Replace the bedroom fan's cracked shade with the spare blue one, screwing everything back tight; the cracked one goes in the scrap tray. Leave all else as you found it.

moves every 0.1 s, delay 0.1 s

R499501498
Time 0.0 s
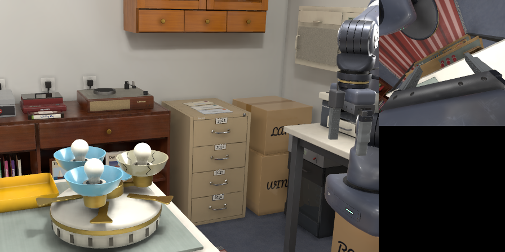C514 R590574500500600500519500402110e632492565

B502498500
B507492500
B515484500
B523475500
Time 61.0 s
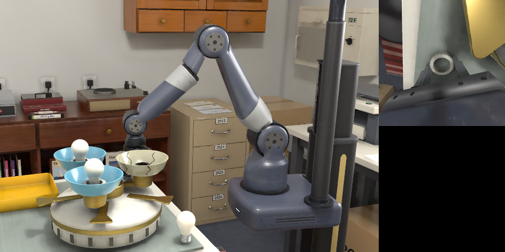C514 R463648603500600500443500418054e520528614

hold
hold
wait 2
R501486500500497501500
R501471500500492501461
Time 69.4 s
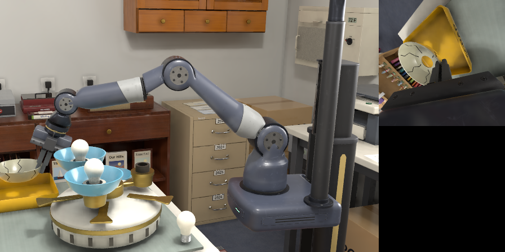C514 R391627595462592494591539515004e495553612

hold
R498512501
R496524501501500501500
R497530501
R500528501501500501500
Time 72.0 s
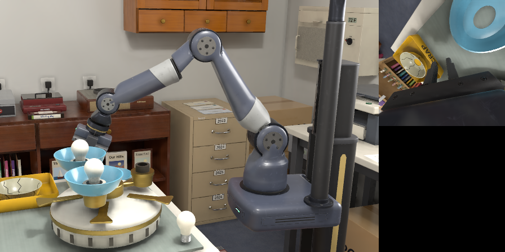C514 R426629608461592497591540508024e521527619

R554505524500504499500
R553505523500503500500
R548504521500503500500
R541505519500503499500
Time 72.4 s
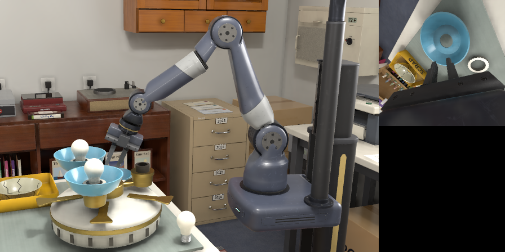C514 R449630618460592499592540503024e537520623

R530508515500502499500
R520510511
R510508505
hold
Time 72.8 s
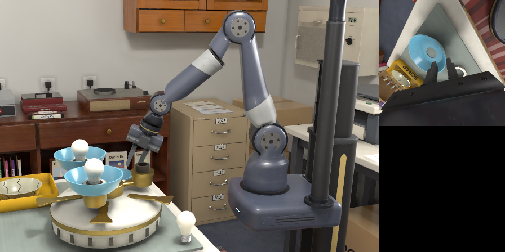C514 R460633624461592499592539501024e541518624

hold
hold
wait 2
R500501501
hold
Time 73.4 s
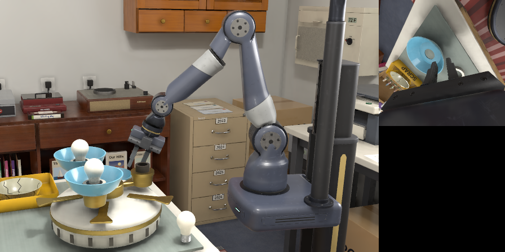C514 R460633624461592500592539501024e541518624

hold
R500501500
hold
R500502500
R497510502
R494518503
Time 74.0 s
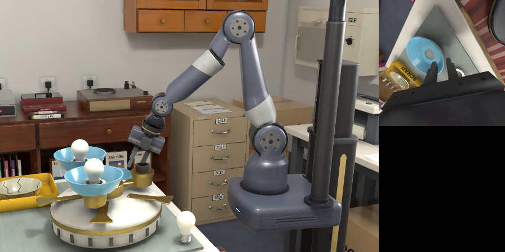C514 R459636624461592500592539501024e539519624

R491522503
R491522501
R493519501
R495514500
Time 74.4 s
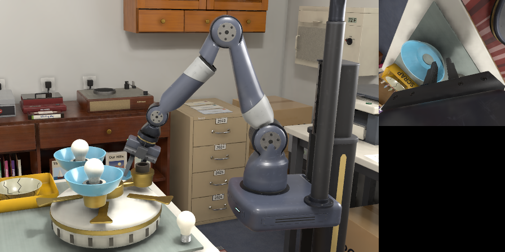C514 R456643624461592500592539501024e530522624

R498508500
hold
hold
R500501501500500500476
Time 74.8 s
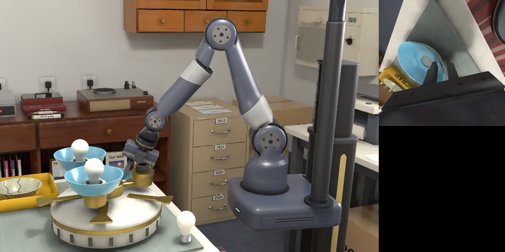C514 R455645624461592500592539501024e528523624

hold
R501501500
hold
hold
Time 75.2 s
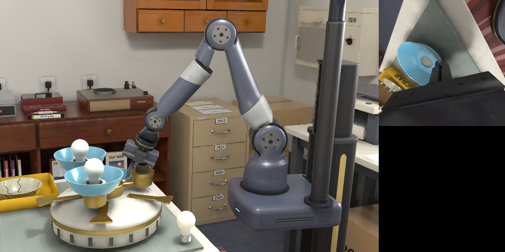C514 R455645624461592500592539501005e528523624

hold
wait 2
R501487498500499500500
R504472494500498500500
R508460486500495500500
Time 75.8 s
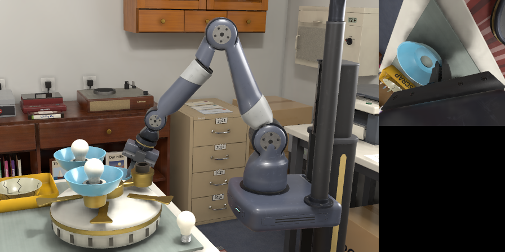C514 R456642624461592499592539502004e533521624

R513456478500491500500
R515454472500489500500
R516454470500488499500
R517455469499488499500
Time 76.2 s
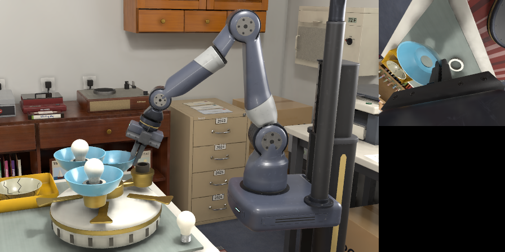C514 R462620612463593494591538517004e551515622

R517457468499488500500
R518459466499487500500
R520461463499487500500
R522468459499487500500
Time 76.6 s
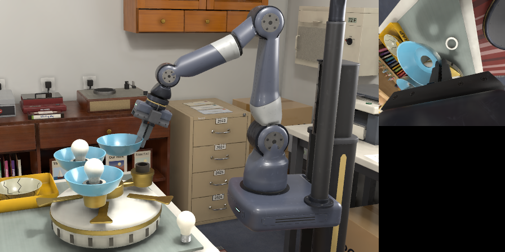C514 R468603599465593488587537531004e566514623

R523475455499487501500
R525486452499488501500
R525494451499489501500
R523501455499490500500
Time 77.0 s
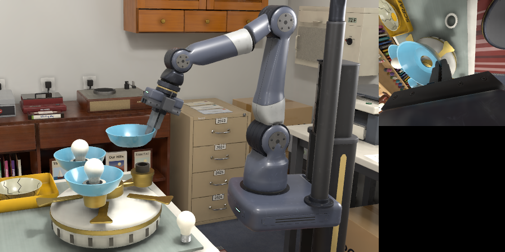C514 R479594579467592481580538546004e571513625

R519506463499493500500
R511515478
R504520491499499500500
R501514498499499500500
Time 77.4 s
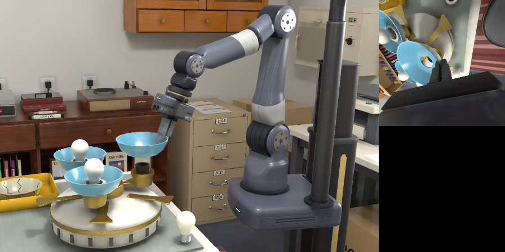C514 R485599566468592478576539553004e569513624

hold
R500501501
hold
R500502501500500501500
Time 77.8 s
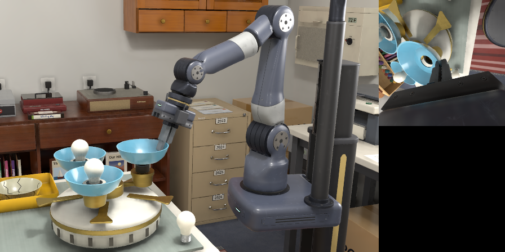C514 R485600566468592477575539553004e568513623

R501506501497500505500
R503510501493500509500
R503512501492500511500
R502512501493500510500
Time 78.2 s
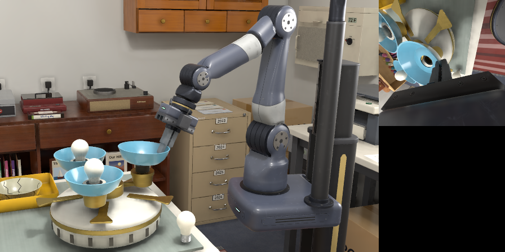C514 R486604566457585470570553549004e572514626

R500508500495500507500
R498503499498500502500
R497500499502500497500
R497499499505500493500
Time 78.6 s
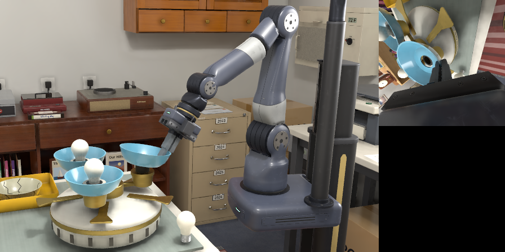C514 R485605565455584468568555548004e572513626

R498498499507500491500
R499498500506500491500
R500500501505500493500
R500502501503500496500
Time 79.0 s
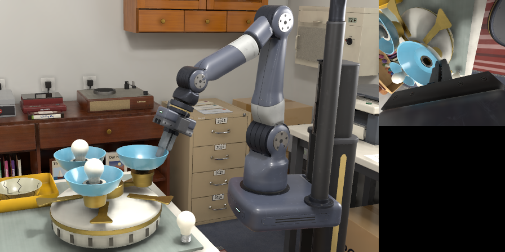C514 R485604565467591476575541553004e567514622

hold
hold
hold
R501503501
R501506501
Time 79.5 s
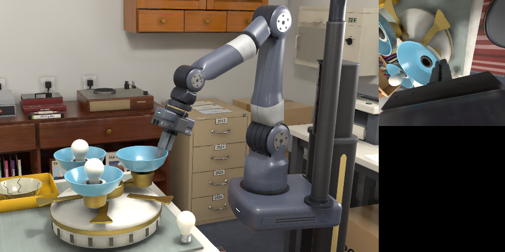C514 R485605565468592477575539553004e566514622

R501507501
R500506501500500500518
R500504501
hold
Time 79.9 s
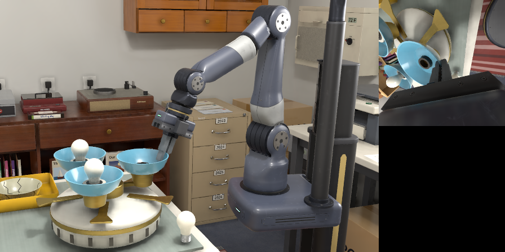C514 R485607565468592477575539553015e565514621

hold
hold
hold
R505487504
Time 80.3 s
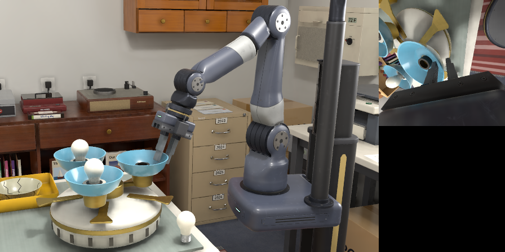C514 R485607565468592478575539553022e565514621

R509472509499502499540
R505465519497513495540
R497467527494526491540
R485480532492539487538
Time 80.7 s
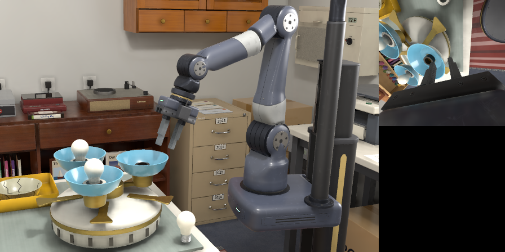C514 R486592574470593479590535528046e573514627

R475497534491547484500
R470510534491552484500
R472518532492553485500
R474524531494554486500
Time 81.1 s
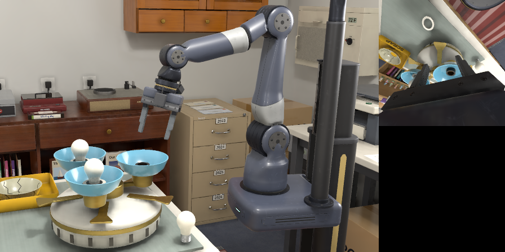C514 R474597589480597486587511452070e564514622

R476529528495554487500
R479533525496554488500
R482537522497554489500
R486540518499554490500
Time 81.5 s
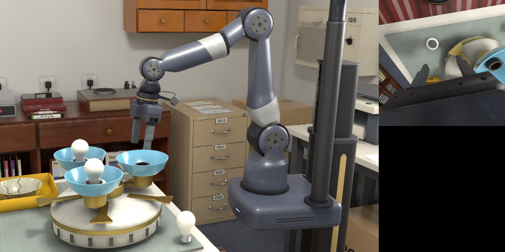C514 R466610598489599492535496406070e548516619

R490543514500555491500
R494544510501552492500
R497543506502546494500
R499536503502534496500
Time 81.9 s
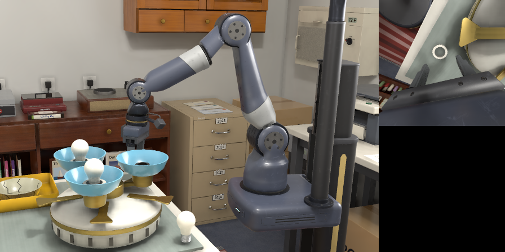C514 R463628603498600499461498408070e533521617

R500528502501521498500
R501515502500510499500
R501505501
hold
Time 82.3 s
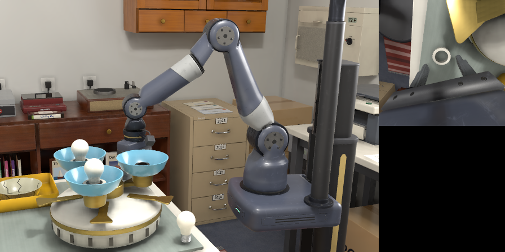C514 R463636603500600500443500418070e528524616

hold
hold
R500515500
R501529500
R501531500
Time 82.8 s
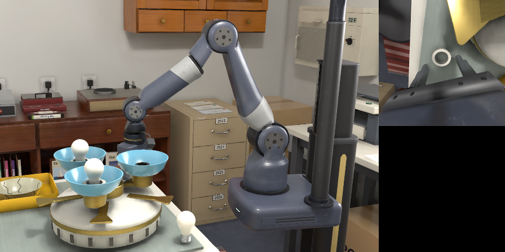C514 R463641603500600500443500418070e524526615

R501524500
R501514501
hold
R500501501
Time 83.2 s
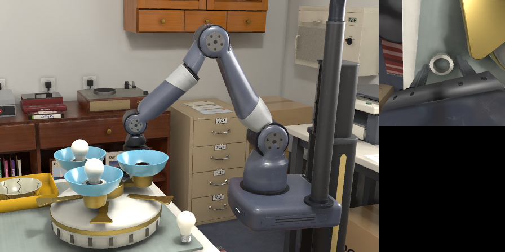C514 R463648603500600500443500418070e521528614

R500501500500500500477
hold
hold
hold
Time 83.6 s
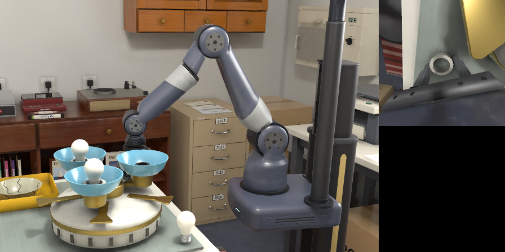C514 R463648603500600500443500418053e520528614

hold
hold
hold
R501500501500500500490
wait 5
R500486500500497501500
R500469500500493501500
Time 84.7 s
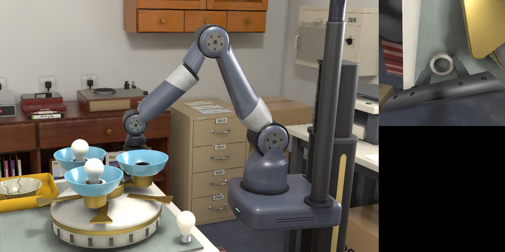C514 R463646603500600500445500417053e522527615

R501456500499482501500
R500450500499469502500
R500448500499458504500
R500449500500450505500
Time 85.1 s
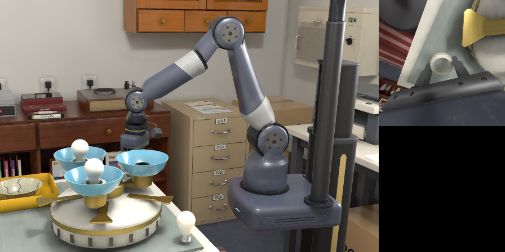C514 R463625603496600498484497401053e535520617

R500450499500447505500
R500451497501446505500
R501451496502445506500
R502450494503445507500
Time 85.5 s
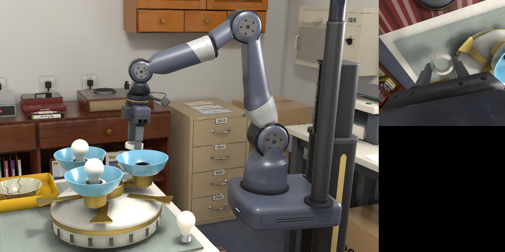C514 R463603602491599494560501420053e547516620

R502451490503445508500
R503453487504446508500
R505455482505446508500
R507457476505446509500
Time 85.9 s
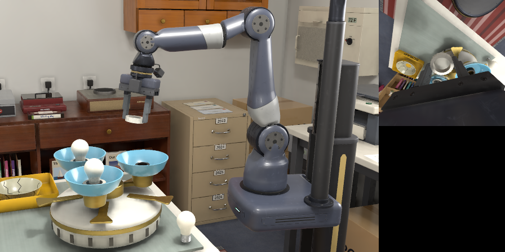C514 R465579594485598490599515499053e555515621

R509464468506446510500
R511473462507446510500
R512490458507447510500
R513506456507447511500
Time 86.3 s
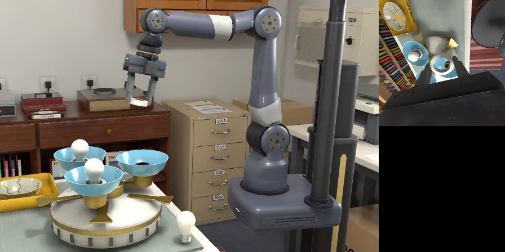C514 R469570577480597486566524571053e559514620

R512521458508447512500
R510532463509447513500
R508540469510449513500
R507544475510453512500
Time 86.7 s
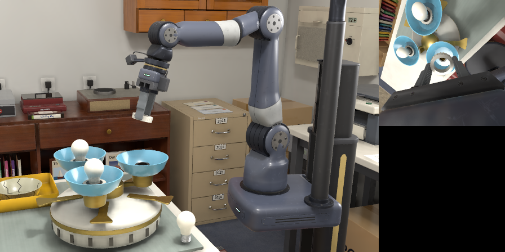C514 R473584561474595483493516598053e559514618

R505544483508464510500
R503543491505475507500
R501536497503486503500
R500527500501495501500
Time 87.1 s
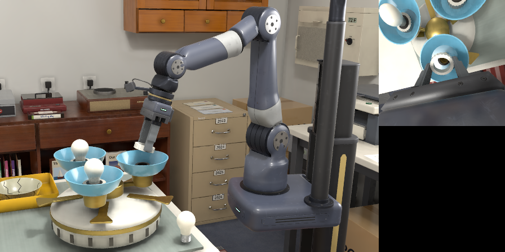C514 R474601557472594481461507592053e556515615

R500515501
hold
R501501501
hold
hold
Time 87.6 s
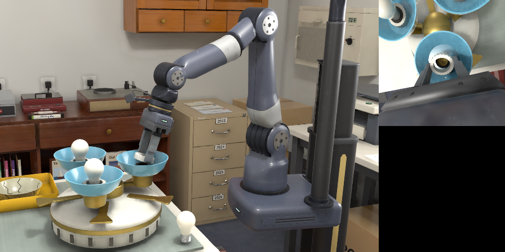C514 R474603557472594481461507592053e555515614

R501504502
R502507503
R500505502
R498502499
R497502498501500498500
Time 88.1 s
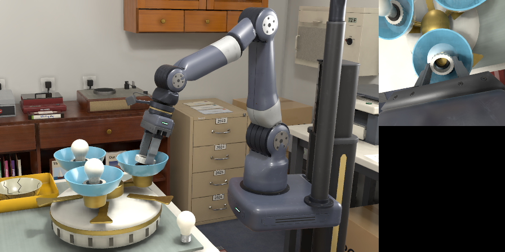C514 R474605558472594481461507592053e554515613

R497502498503500496500
R498502499505500492500
R498502500508500489500
R498504500509500487500
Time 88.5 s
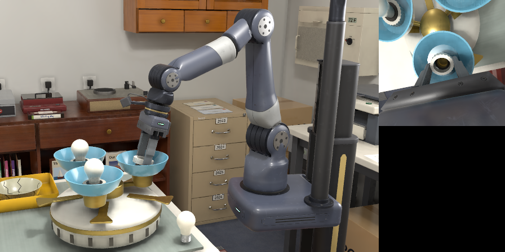C514 R473605557483598488461504592053e548517609

R499504499509500487500
R499505499507500490500
R499505500505500494500
R500505500502500497500
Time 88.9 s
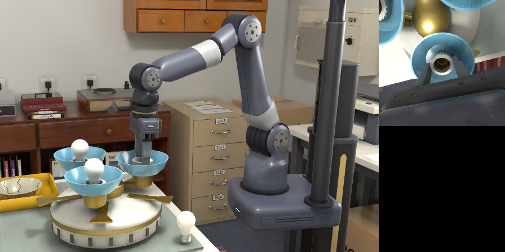C514 R473607557499600500462500592053e539521603

R501505501
R501503501
hold
hold
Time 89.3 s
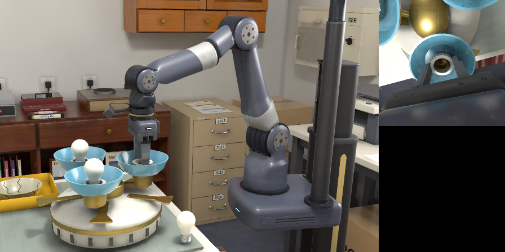C514 R473608557500600500462500592053e539521603

R501503500499523500500
R501503500499546500500
R501503500499556500500
R501503500499557500500
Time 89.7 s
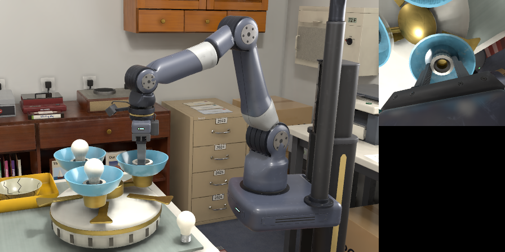C514 R473608557500600500525500597053e539521603

R501503499499557501500
R501503499499556501500
R501502499499556500500
R501502498499557500500
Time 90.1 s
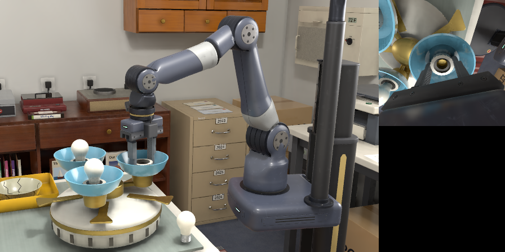C514 R473608558500600501588499547053e539521603

R501502498499557501500
R500502498499557501500
R500502498499557501500
R500502498499556501500
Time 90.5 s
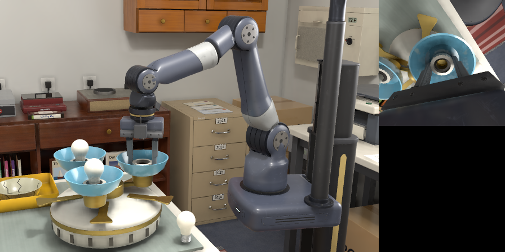C514 R474608558501600501594500466053e539521603

R499502498499557501500
R499502498499557501500
R499502498500557501500
R498502498500557501500
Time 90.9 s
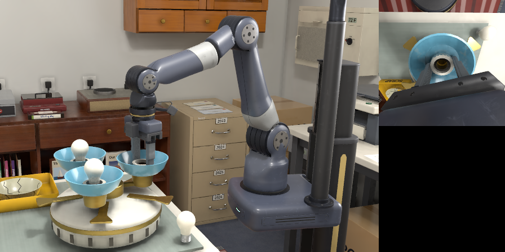C514 R474608557501600500538500407053e539521603

R498502499500556501500
R498502499500557501500
R498502499500557501500
R498502500500557501500
